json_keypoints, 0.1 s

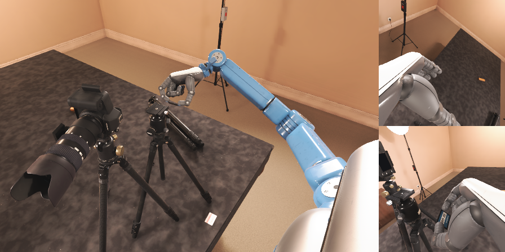R 759 -458 1353, -15 72 -68, 93 33 14, 20, tips 24 38 155, 25 95 156, 9 64 89, -15 61 79, -31 60 72. L 812 248 1698, 31 -77 -56, -72 -58 39, 136, tips 21 15 175, 30 -148 177, 6 -149 178, -18 -150 173, -40 -147 146. Camera 202 214 1980, 43 -62 -65, -81 -58 1
{"right": {"points": [777.0, -544.2, 1434.7, 739.8, -464.9, 1350.3, 777.5, -451.6, 1355.9], "thumb": [24.1, 38.0, 154.8], "index": [24.5, 95.4, 156.3], "middle": [8.8, 64.0, 89.2], "ring": [-14.8, 61.2, 79.4], "little": [-31.4, 59.7, 72.1]}, "left": {"points": [774.5, 340.1, 1765.7, 755.7, 203.0, 1728.8, 867.9, 293.1, 1667.8], "thumb": [21.3, 15.5, 175.3], "index": [29.9, -148.4, 177.0], "middle": [5.6, -149.0, 177.9], "ring": [-17.8, -150.0, 172.6], "little": [-39.9, -147.0, 145.9]}}

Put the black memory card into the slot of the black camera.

{"right": {"points": [786.7, -537.5, 1476.2, 754.0, -447.7, 1402.6, 777.8, -439.7, 1406.2], "thumb": [24.5, 42.5, 153.4], "index": [25.1, 91.3, 154.9], "ring": [-15.1, 61.7, 79.0], "little": [-30.4, 58.9, 72.9]}, "left": {"points": [774.9, 340.2, 1765.4, 755.9, 203.1, 1728.7, 868.3, 292.9, 1667.7]}}
